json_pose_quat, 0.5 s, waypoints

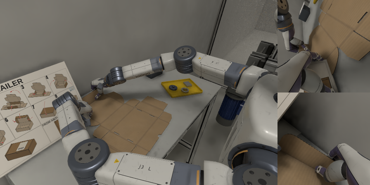R 796 -134 29, 17 2 -99, 98 -3 17, 0, tips 26 40 124, 18 53 123, 3 53 125, -12 56 121, -27 61 109. L 724 53 27, 35 3 -94, -1 100 3, 89, tips 21 3 126, 21 -104 123, 3 -98 125, -13 -106 120, -28 -120 89. Base. Camera 171 492 675, 41 -71 -57, -84 -54 7
{"right": {"position": [0.796, -0.134, 0.029], "rotation": [0.052, 0.716, 0.693, 0.069], "gripper": 0.000, "thumb": [0.026, 0.040, 0.124], "index": [0.018, 0.053, 0.123], "middle": [0.003, 0.053, 0.125], "ring": [-0.012, 0.056, 0.121], "little": [-0.027, 0.061, 0.109]}, "left": {"position": [0.724, 0.053, 0.027], "rotation": [0.179, -0.002, 0.984, 0.013], "gripper": 0.089, "thumb": [0.021, 0.003, 0.126], "index": [0.021, -0.104, 0.123], "middle": [0.003, -0.098, 0.125], "ring": [-0.013, -0.106, 0.120], "little": [-0.028, -0.120, 0.089]}, "base": [0.000, 0.000, 0.000]}

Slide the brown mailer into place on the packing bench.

{"right": {"position": [0.821, -0.144, 0.023], "rotation": [0.056, 0.692, 0.717, 0.062], "thumb": [0.022, 0.078, 0.101], "index": [0.020, 0.038, 0.116], "middle": [0.004, 0.042, 0.120], "ring": [-0.012, 0.052, 0.119], "little": [-0.028, 0.059, 0.108]}, "left": {"position": [0.732, 0.066, 0.022], "rotation": [0.171, -0.017, 0.985, 0.009], "gripper": 0.076, "thumb": [0.015, 0.007, 0.125], "index": [0.021, -0.094, 0.126], "middle": [0.004, -0.096, 0.126], "ring": [-0.013, -0.103, 0.121], "little": [-0.029, -0.119, 0.090]}, "base": [0.000, 0.000, 0.001]}
